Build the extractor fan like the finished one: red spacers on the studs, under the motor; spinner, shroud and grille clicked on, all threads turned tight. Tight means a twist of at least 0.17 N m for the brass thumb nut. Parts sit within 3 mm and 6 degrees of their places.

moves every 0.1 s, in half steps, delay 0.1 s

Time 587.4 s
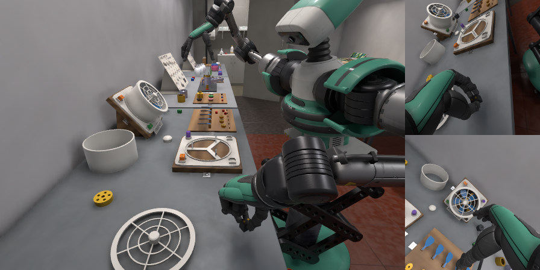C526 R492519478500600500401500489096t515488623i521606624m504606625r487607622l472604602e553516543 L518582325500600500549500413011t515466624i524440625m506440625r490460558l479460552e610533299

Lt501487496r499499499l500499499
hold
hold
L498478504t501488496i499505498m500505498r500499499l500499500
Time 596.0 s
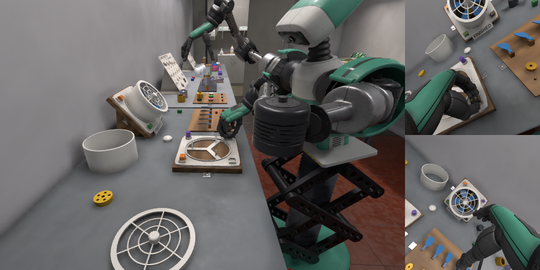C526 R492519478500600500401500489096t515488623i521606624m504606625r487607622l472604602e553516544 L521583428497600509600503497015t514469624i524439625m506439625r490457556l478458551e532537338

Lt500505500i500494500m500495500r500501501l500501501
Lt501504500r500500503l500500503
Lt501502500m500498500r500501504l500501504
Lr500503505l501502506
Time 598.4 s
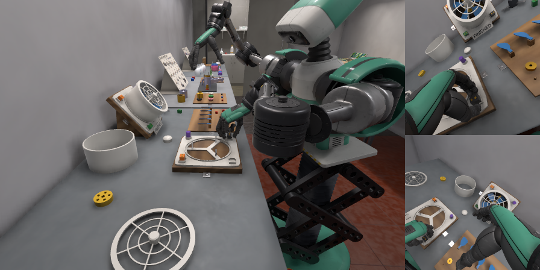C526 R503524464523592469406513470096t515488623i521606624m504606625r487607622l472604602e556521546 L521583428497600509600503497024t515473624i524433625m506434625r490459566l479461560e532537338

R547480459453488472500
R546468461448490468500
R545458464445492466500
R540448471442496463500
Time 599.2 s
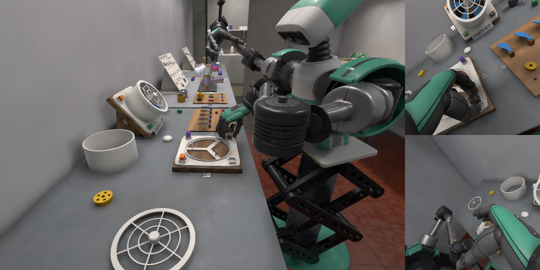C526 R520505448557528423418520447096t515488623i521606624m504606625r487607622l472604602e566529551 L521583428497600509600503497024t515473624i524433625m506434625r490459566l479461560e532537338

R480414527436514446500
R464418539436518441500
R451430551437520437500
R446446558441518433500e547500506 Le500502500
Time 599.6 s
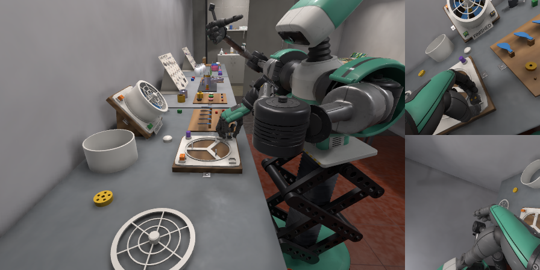C526 R517485453549470418421525444096t515488623i521606624m504606625r487607622l472604602e573532553 L521583428497600509600503497024t515473624i524433625m506434625r490459566l479461560e532537338

R443462561445516430500e550494505 Le499492502
R439480564448514427500e550490503
R434498566451514424500e549486501
R430518564452516422500e548480498
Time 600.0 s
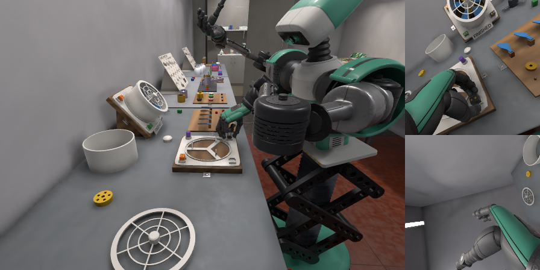C526 R504475466512425436430539441096t515488623i521606624m504606625r487607622l472604602e583531554 L521583428497600509600503497024t515473624i524433625m506434625r490459566l479461560e532536338

R432540561455516419500e546482497
R435560558458516418500e545478495
R450554549457512422500e537476494
R469526533453502431500e523484497
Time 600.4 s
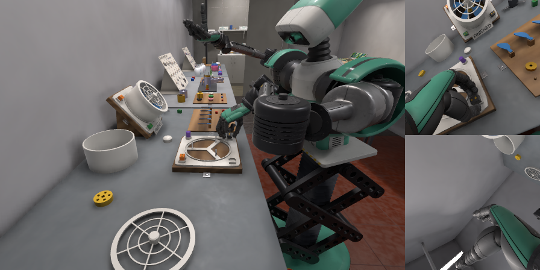C526 R487482480459416464449553432096t515488623i521606624m504606625r487607622l472604602e593527554 L521583428497600509600503497024t515473624i524433625m506434625r490459566l479461560e532536338

R488490525448494442500e512490496
R496480520444494447500e509492499
R501482520443496449500e504496500
R504482517441494450500e507496499
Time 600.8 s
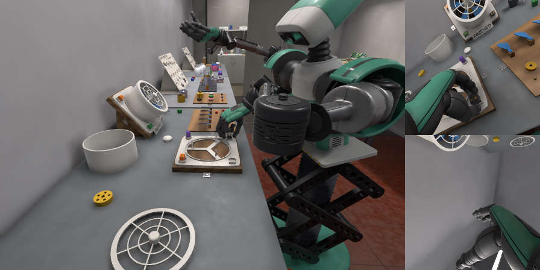C526 R482484488425434491472543414096t515488623i521606624m504606625r487607622l472604602e596524553 L521583428497600509600503497024t515473624i524433625m506434625r490459566l479461560e532536338

R508482518439496453500e507496499
R511480515440498456500e509492499
R514486512439498458500e507496499
R513488516439500460500e503502499
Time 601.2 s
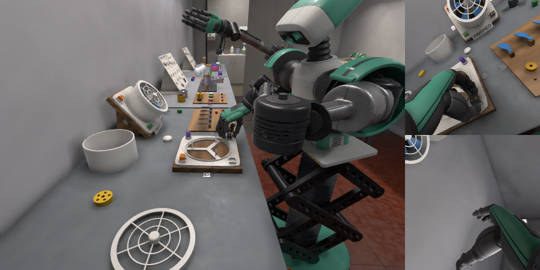C526 R482482492407464511484511402096t515488623i521606624m504606625r487607622l472604602e598523552 L521583428497600509600503497024t515473624i524433625m506434625r490459566l479461560e532535338

R504496532440508456500e495508502
R501506544444512451500e481518505
R509514542448514448500e476518505
R518518531452510448500e474516505
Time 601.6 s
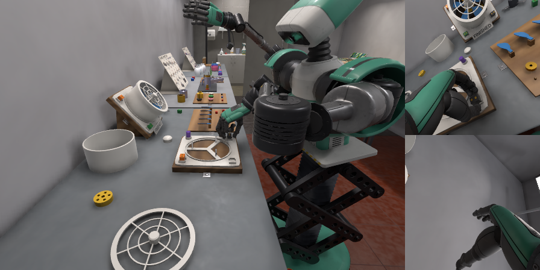C526 R484483498403502524476475406096t515488623i521606624m504606625r487607622l472604602e597525553 L521583428497600509600503497024t515473624i524433625m506434625r490459566l479461560e532536338

R525520519456508449500e479512504
R532522511461506452500e479512504
R536524506464504455500e480510502
R540526503470502457500e482508501
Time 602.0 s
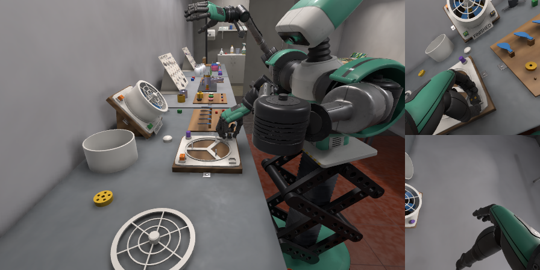C526 R489489503413543523458458420096t515488623i521606624m504606625r487607622l472604602e592528554 L521583428497600509600503497024t515473624i524433625m506434625r490459566l479461560e532536338

R529568508476504447500e494504500
R520618515484506433500e509502499
R519642521487506427500e522500498
R531632519486504434500e528500496
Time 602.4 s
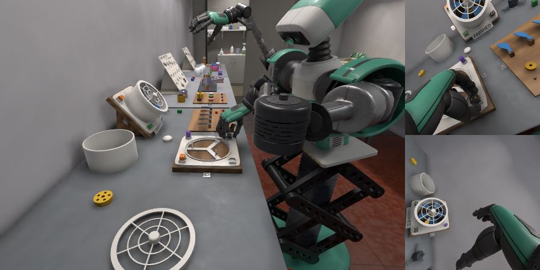C526 R496504505437576514440463429096t515488623i521606624m504606625r487607622l472604602e592529554 L521583428497600509600503497024t515473624i524433625m506434625r490459566l479461560e532536338

R541610515488502441500e527502498
R543592511489502448500e520500498
R540572508490502455500e518498499
R536560506490502461500e516500498
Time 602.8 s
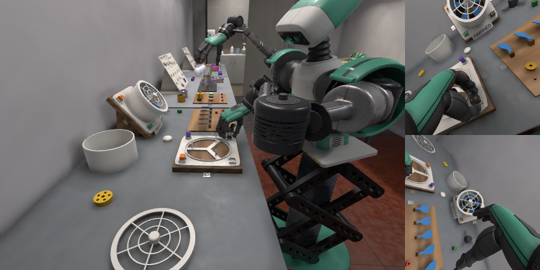C526 R505529508475597507427486433096t515488623i521606624m504606625r487607622l472604602e597529553 L521583428497600509600503497024t515473624i524433625m506434625r490459566l479461560e532535338

R531544504492502471500e512502498
R523530503494502478500
R515518500496500488500
R508510501499500493500
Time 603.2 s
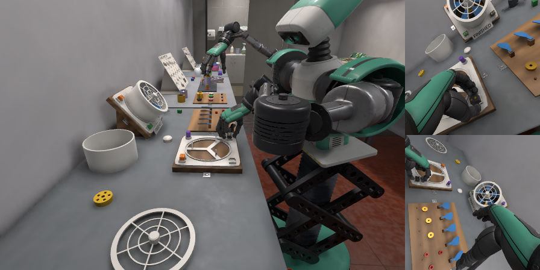C526 R513539508497600501425498434096t515488623i521606624m504606625r487607622l472604602e600529553 L521583428497600509600503497024t515473624i524433625m506434625r490459566l479461560e532536338

hold
hold
hold
hold
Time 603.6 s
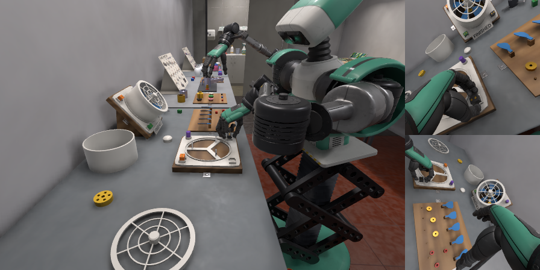C526 R514540508500600500424500434096t515488623i521606624m504606625r487607622l472604602e600529553 L521583428497600509600503497024t515473624i524433625m506434625r490459566l479461560e532536338

Ri501500500r500494501l500499501
Ri502500500m501500500r500467498l502482507
Rm502500500r502439474l505451500
Ri502500500r502445453l507438474
Rr505470452l505457454
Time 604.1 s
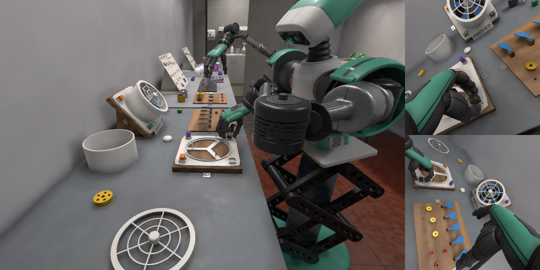C526 R514540508500600500424500434096t515488623i523606624m505606625r486555608l473567608e600529553 L521583428497600509600503497024t515473624i524433625m506434625r490459566l479461560e532536338

Rr502495472l503486462
Rr500499491l501500481
Rr500500495l501501493
R497496501t500501500i500498501m500499500 L500490500
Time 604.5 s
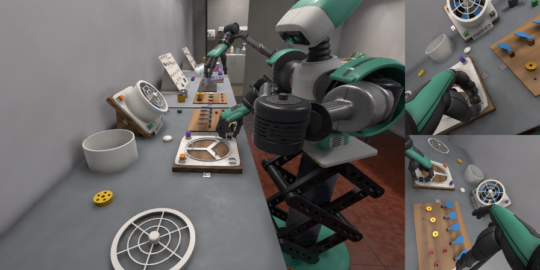C526 R514540508500600500424500434096t515488623i524605624m506606625r490540570l479539562e600529553 L521583428497600509600503497024t515473624i524433625m506434625r490459566l479461560e532536338

R490492503500498500500t500508502i500494502m500496501r500500497l500500497 L500468500
R481496505500496500500t500504501i500496501m500496500l500500499 L496450488499502502500
R468512509500492500500t500507502m500498500 L488442465498506499500
R463526511500492500500t500517503i499493502m500493501r500501498l500500499 L480446438498508499500
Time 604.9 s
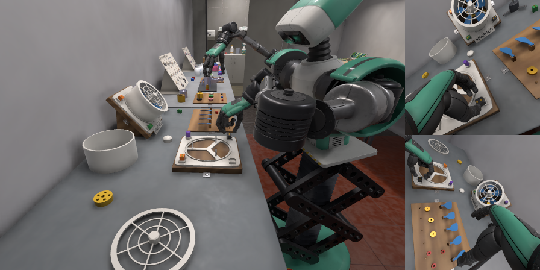C526 R511540509500600500426500433094t515493624i524600626m506603626r490540566l479539559e598529553 L520576426497600509600504496024t515473624i524433625m506434625r490459566l479461560e533533338

R459530509500492500500t500503500i500497500m500497500r499500500l500500501 L473456418498512499500
R459530511500492500500t500500498i500497499m500496499l500500501 L470466405498514499500
R459530511500492500500t500495498i500502498m500497499r500500501l500500501 L469472403498514499500e596496408
R461530512499492502500t500501499i500498498m500496500 L470472404498514499500
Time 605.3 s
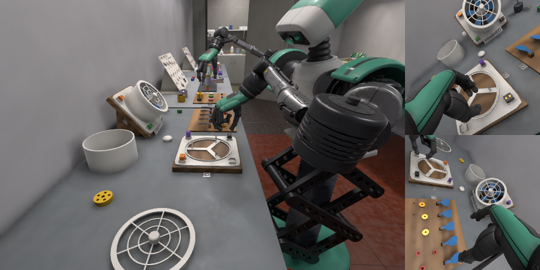C526 R503546512501600500430500428083t515499625i524595627m506598625r490540566l479539560e592529554 L515568409498600507599503488024t515473624i524433625m506434625r490459566l479461560e546531320

R461532512501492503500t500503500m501495500 L475468403498514499500
R461532512502492501500t500505500i500495500m501495500 L480468401496514498500
R461530512500492500500t500505500i500495500m500495500 L485468399496514500500
R461530512500492500500t500505500i500495500m500495500 L494470398497514501500
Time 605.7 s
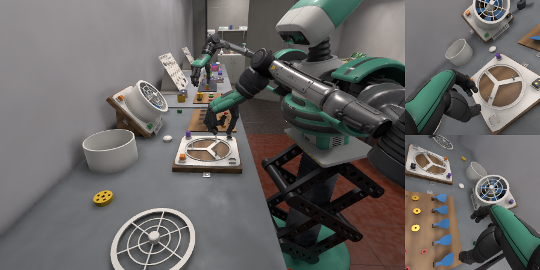C526 R495553514500600500435500424075t515502624i523593625m507592625r490540566l478539560e586530554 L510561389499600505597502478024t515473624i524433625m506434625r490459566l479461560e567531305

R461530512500492500500t500505500i500495500m500495500 L504468400497514501500
R461530512502492501500t500505500i500495500m500495500 L512468401498514499500
R458530513501492503500t500504500i500495500m500495500 L521468403496514498500
R458532513499492502500t500504500i500495500m500495500 L529470404496514498500
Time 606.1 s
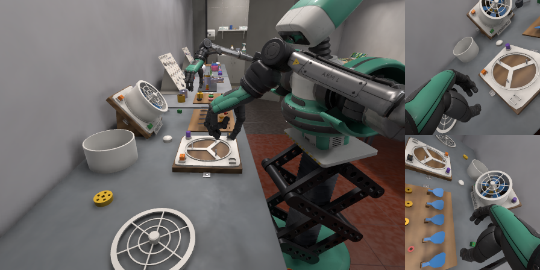C526 R486559517500600500439500421063t515508624i523586625m506586625r490540566l478539560e578531554 L511555367500600504595502468024t515473624i524433625m506434625r490459566l479461560e588532299

R461532512500492500500t500504500i500495500m500495500 L535470404497512501500
R461532512500492500500t500504500i500495500m500495500 L541470406497512501500
R461530512499492502500t500504500i500495500m500495500 L544470408496512498500e575510507
R459530511499492502500t500504500i500495500m500495500 L543470412496514498500
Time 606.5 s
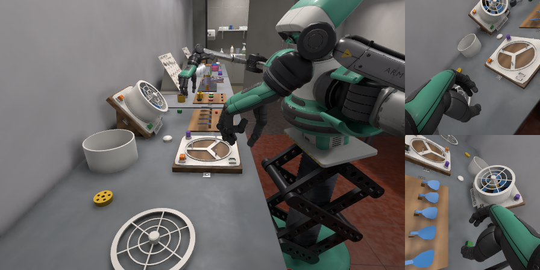C526 R478566519501600499444500417052t515513624i523580625m506580625r490540566l478539560e570534553 L519548348499600502592502460024t515473624i524433625m506434625r490459566l479461560e608532298

R459530511502492501500t500504500i500495500m500495500 L541472415498512499500
R459530511502492501500t500508500i500495500m500495500 L534482428498510499500
R461530512502492501500t500504500i500495500m500495500 L525500450498508499500
R463532511500492500500t500504500i500495500m500495500 L514510471
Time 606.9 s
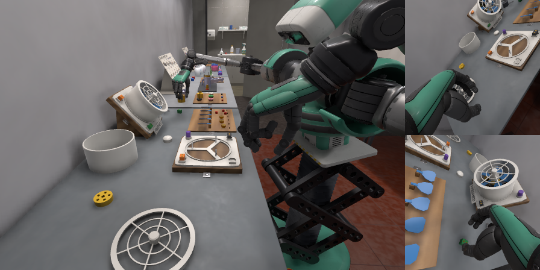C526 R469572522500600500449500414039t515520624i523574625m506573625r490540566l478539560e561537550 L527544331499600501588501453024t515473624i524433625m506434625r490459566l479461560e619534301

R466536510500494500500t500504500i500495500m500495500 L505510487
R473540508500496500500i500496500
R485542505t500504500
R496534500t500507499i500496500m500496499r500500499l500500499
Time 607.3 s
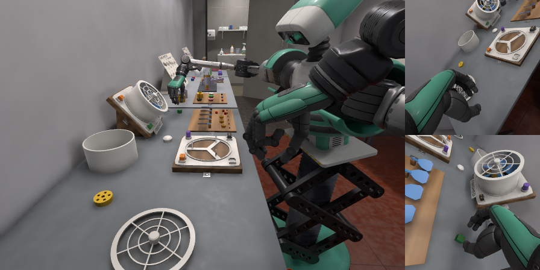C526 R463580524501600499453500412029t515524624i523568625m506568625r490540566l478539560e554540547 L528545329500600500588500452024t515473624i524433625m506434625r490459566l479461560e622534302

Rt500501500i501500500m500499500r499500500l501500500
R502502501501500503500t500501500m500501500r499500500
Rt500499500i500501500r500500501
Rm500501500
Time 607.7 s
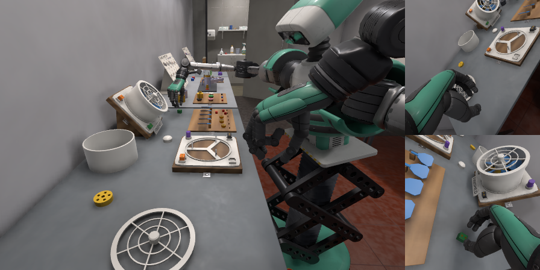C526 R463583524500600500453500412025t515527624i524567625m506567625r490540566l479539560e554541547 L528545329500600500588500452024t515473624i524433625m506434625r490459566l479461560e622534302

R500506500
R502520501
R501532503500498500500
R501536503
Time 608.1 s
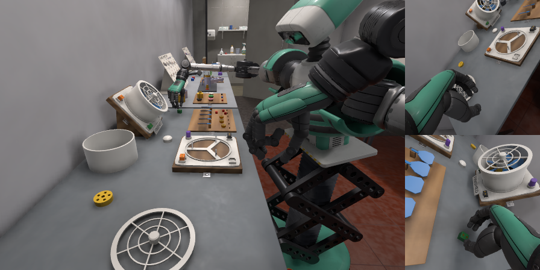C526 R463586524500600500453500412026t515527624i524567625m506568625r490540567l479539560e554541547 L528545329500600500588500452024t515473624i524433625m506434625r490459566l479461560e622534302

R500528500t500504500i500495500m500495500
hold
R500502500i500495500m500495500
R500500500t500503500i500496500m500495500
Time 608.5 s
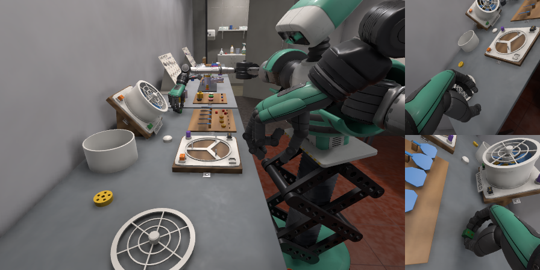C526 R463591524500600500454500411018t515530624i524563625m506563625r490540567l479539560e554542547 L528545329500600500588500452024t515473624i524433625m506434625r490459566l479461560e622534302

Rt500503500m500497500
Rt500503500
Rt500504499i500498499m500498499r500500499
Rt501514496i499493498m500493497r500500497l500500498
R500496500t502523491i498488496m499489495l500500497
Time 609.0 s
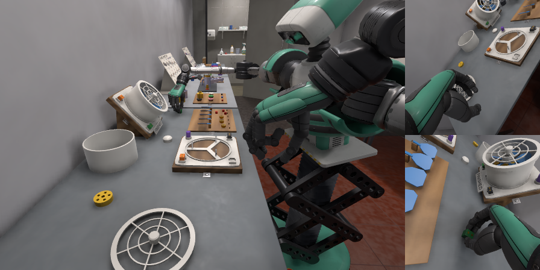C526 R463591524500600500454500411013t515532624i524560625m506560625r490540566l479539560e554542547 L528545329500600500588500452024t515473624i524433625m506434625r490459566l479461560e622534302

R500486500t502524490i498488495m499488494r500500497
R500476500t502523491i498487495r500500497l501500497
R500472500t502521492m499488495r500500497
R500470500i498488496m499489495r500500497l501501498
